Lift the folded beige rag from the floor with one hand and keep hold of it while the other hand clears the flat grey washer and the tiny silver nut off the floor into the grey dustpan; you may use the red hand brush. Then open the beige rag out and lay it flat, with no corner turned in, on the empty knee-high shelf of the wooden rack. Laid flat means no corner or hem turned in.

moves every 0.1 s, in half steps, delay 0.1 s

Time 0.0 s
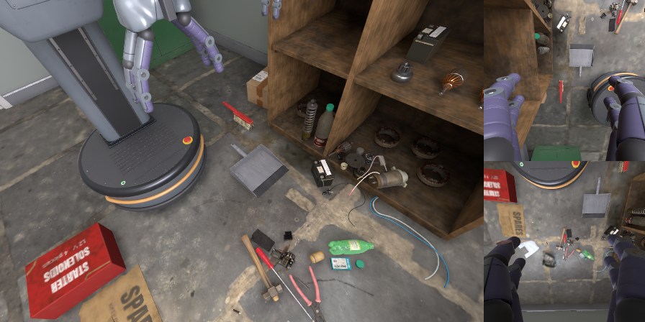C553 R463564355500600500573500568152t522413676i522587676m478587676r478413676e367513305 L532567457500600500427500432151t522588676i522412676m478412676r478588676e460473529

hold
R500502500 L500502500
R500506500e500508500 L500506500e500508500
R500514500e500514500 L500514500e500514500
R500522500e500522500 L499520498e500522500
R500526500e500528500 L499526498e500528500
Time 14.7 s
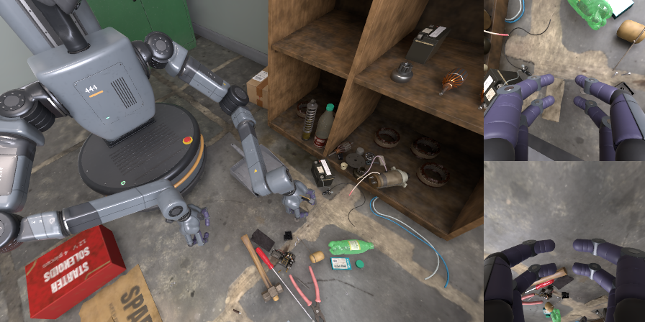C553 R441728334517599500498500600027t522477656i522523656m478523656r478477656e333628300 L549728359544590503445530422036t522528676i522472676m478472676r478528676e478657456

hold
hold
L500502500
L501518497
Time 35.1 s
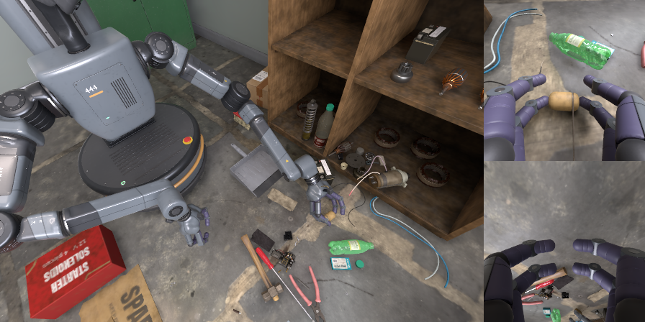C553 R441728334517599500498500600027t522477656i522523656m478523656r478477656e333628300 L581745354544564437418500443065t522542676i522458676m478463674r478536674e479656461

Lm500513497r500488497
Lm500512497r500489498
Lm500511498r500490498
Lm500510498r500491499
Lt500504500i500496500m500504500r500497500
Lm500502500r500499500
Li500496500m500501500r500500501
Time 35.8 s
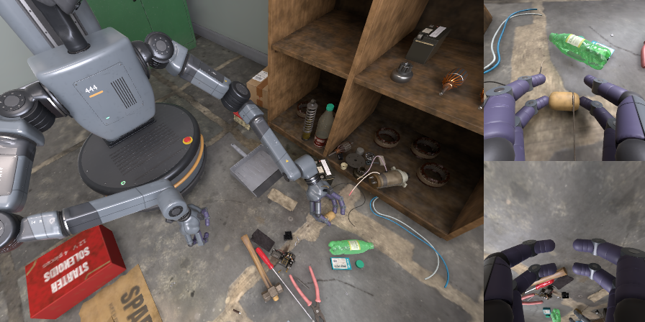C553 R441728334517599500498500600027t522477656i522523656m478523656r478477656e333628300 L581745354544564437418500443069t522544676i522456676m478463674r478537675e479656461

Lm500499500r500502500
Lm500498501r500503500
Lm500496501r500504500
Lm500494501r500505501
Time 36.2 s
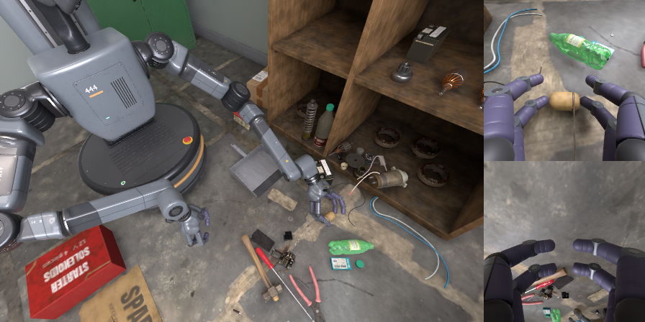C553 R441728334517599500498500600027t522477656i522523656m478523656r478477656e333628300 L581745354544564437418500443073t522546676i522454676m478461675r478540675e479656461

Lm500494501r500506501
Lm500495500
hold
Lm500498500
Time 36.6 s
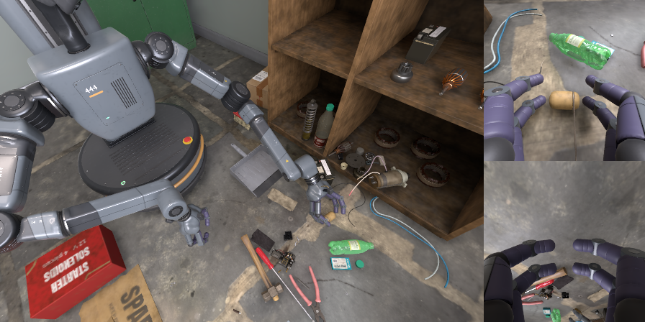C553 R441728334517599500498500600027t522477656i522523656m478523656r478477656e333628300 L581745354544564437418500443073t522546676i522454676m478455676r478545676e479656461

hold
hold
hold
L497476504
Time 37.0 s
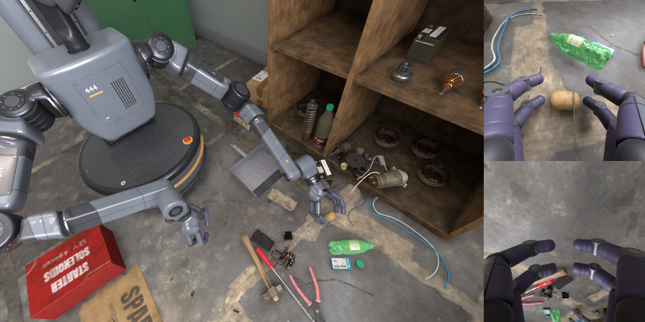C553 R441728334517599500498500600027t522477656i522523656m478523656r478477656e333628300 L581745354544564437418500443073t522546676i522454676m478454676r478546676e479656461

L494450507
L490430511501500502500
L481426520504500505500
L466436540511498508500e512470578
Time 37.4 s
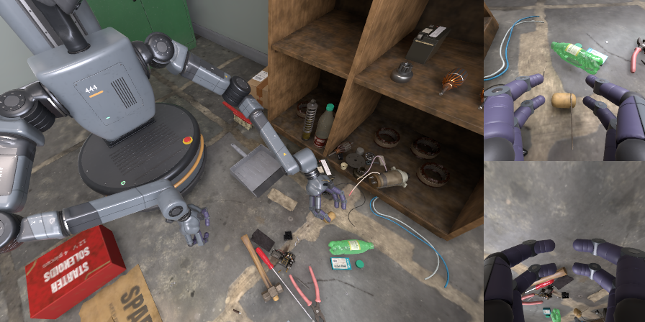C553 R441728334517599500498500600027t522477656i522523656m478523656r478477656e333628300 L579733356544565438418500442073t522546676i522454676m478454676r478546676e480655469

L447456558518496514500e512460583
L436476572522496519500
L433488575524494522500
L432494578526494523500
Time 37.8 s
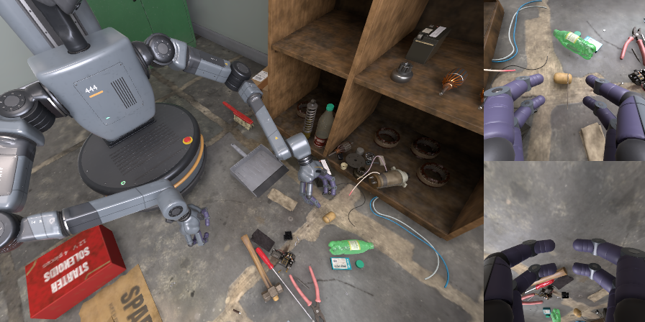C553 R441728334517598500498500600027t522477656i522523656m478523656r478477656e332628300 L567725370538577449421499439073t522546676i522454676m478454676r478546676e482647487

L431494579528496522500
L433494580526496523500
L434496581525494521500e506448541
L437498582525494519500e504444542
